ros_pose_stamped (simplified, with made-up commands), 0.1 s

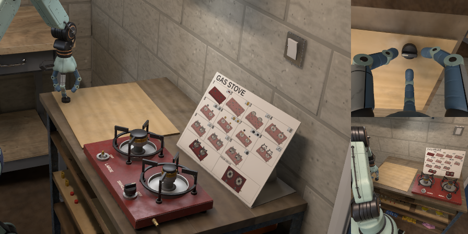R 374 274 58, 0 0 -100, 43 90 0, 48, tips 0 -32 146, 28 16 147, -28 16 147. Base. Camera -149 -1677 988, 42 79 -46, 90 -44 7
pose: {position: {x: 0.3741, y: 0.2737, z: 0.0584}, orientation: {x: -0.221, y: -0.975, z: 0.000, w: 0.000}}
gripper: {position: 0.0478}
thumb: {thumb_x: 0.0000, thumb_y: -0.0316, thumb_z: 0.1463}
index: {index_x: 0.0280, index_y: 0.0161, index_z: 0.1469}
middle: {middle_x: -0.0276, middle_y: 0.0158, middle_z: 0.1470}
base: {forward: 0.0000, left: 0.0000, turn_left: 0.000}

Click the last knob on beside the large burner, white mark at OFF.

pose: {position: {x: 0.3745, y: 0.2728, z: 0.0564}, orientation: {x: -0.222, y: -0.975, z: 0.000, w: 0.000}}
gripper: {position: 0.0479}
thumb: {thumb_x: 0.0000, thumb_y: -0.0322, thumb_z: 0.1463}
index: {index_x: 0.0282, index_y: 0.0161, index_z: 0.1469}
base: {forward: -0.0001, left: 0.0001, turn_left: 0.000}
